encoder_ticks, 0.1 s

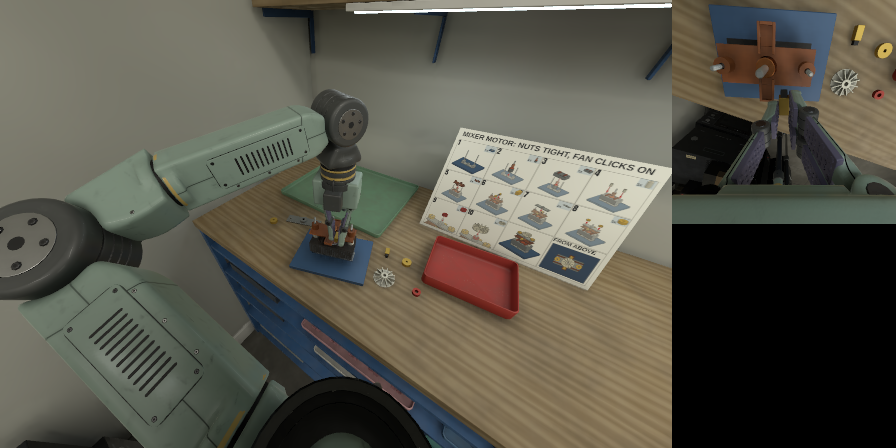R joints -68 110 67 118 62 99 -46, 601 20 996, 0 0 -100, -18 -98 0, 11. Torso joints 613. Base. Head 3 42. Camera 240 5 1350, 74 4 -67, 5 -100 0
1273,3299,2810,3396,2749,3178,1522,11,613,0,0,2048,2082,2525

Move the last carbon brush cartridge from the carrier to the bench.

1298,3324,2806,3463,2718,3132,1377,0,613,0,0,2048,2082,2525
